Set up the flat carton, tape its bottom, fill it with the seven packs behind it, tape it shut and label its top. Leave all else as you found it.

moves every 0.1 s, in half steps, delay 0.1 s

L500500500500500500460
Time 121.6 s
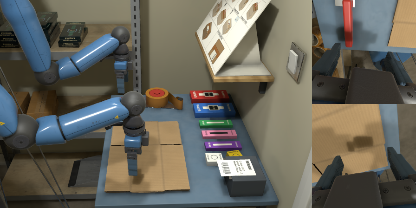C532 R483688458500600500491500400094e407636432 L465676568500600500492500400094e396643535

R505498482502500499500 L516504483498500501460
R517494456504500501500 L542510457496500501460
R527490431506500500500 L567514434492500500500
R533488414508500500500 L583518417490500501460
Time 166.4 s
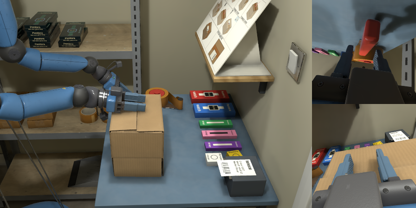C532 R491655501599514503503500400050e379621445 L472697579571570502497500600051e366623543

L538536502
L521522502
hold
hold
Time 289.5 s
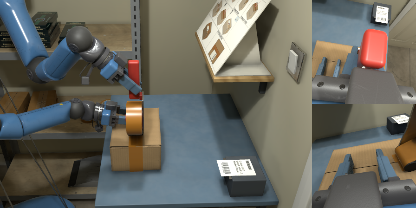C532 R482675507598518502502500400050e371644451 L486628478571570503503502400026e396633519

R442504499500500508500 L498502530496500499500
R465512499500500508500 L499502535492500500500
R485520500500500506500 L502502537490500501500
R496524501 L503502534490500501500
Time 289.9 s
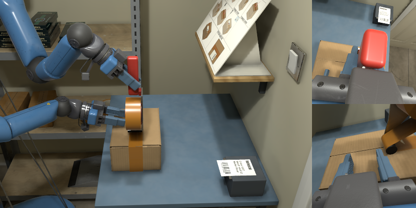C532 R471676506597524502502500400050e365645445 L485627485571570501502498400026e395635523

R500518500 L501502520
hold
hold
hold
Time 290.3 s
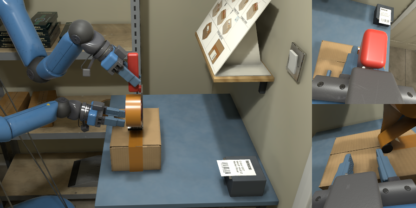C532 R471677507597522503503500400050e365645445 L485627488571570498502495400026e394636527

L504502524492500502500
L502502553485502500500
R499518498 L503502578482500501500
L502504593480500501500
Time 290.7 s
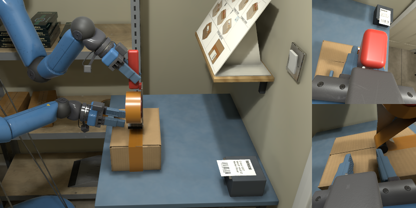C532 R471677506597522503503500400050e365645445 L485627495571570493501488401026e393638531

L504506605477500500500
L501508612475498499500
L501514620471498500500
L502520628469498500500
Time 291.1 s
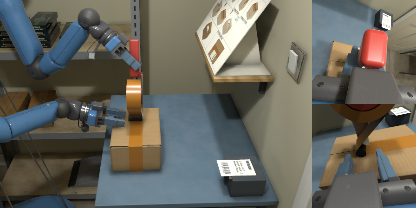C532 R471677507598522503503500400050e365645445 L485627518571567478501468405026e387642543

L503526632467498501500
L505532631467498501500
L504536621469498500500
L503540609469498500500
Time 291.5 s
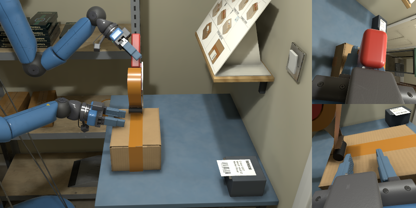C532 R471677507597522503503500400050e365645445 L484632546571557459501441419026e379644554

L503540596473498499500
L505540586477498500500
L504544567482498501500
L503548549488498501500
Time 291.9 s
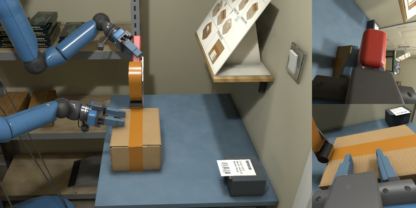C532 R471677507598522503503500400050e365645445 L484640566572545447501423436026e378643559

L505538526487500499500
L503528512487500499500
L501518498490500501500
L501512487
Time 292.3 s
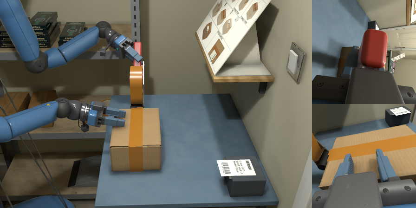C532 R471677507598522503503500400050e365645445 L484649571572541444501419442026e378643561

L502510485496500499500
L502512485
L502516485496502501500
L503518481501502502500
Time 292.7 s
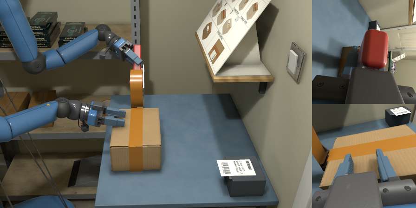C532 R471677507598522503503500400050e365645445 L484651570572541445501419441026e376644560

L503512474504502501500
L502502468511502501500
L503482456519500501500
L504466445525500500500
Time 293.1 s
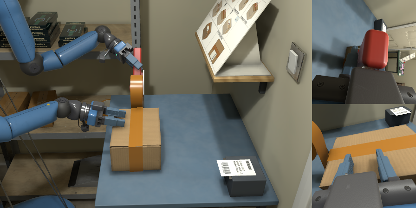C532 R471677507598522503503500400050e365645445 L484653565572548450502427432027e374644557

L504462437529502500500
L504466437529502500500
L503478458516502500500
L501492481
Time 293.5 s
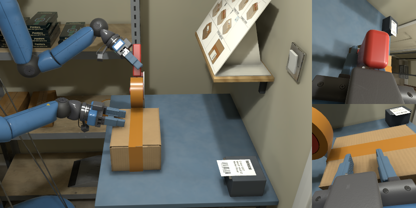C532 R471677507598522503503500400050e365645445 L484646553572560465502448415027e373644554

hold
hold
R501518496499500504470 L503500518486502502500
R501516496 L501498543482502501500
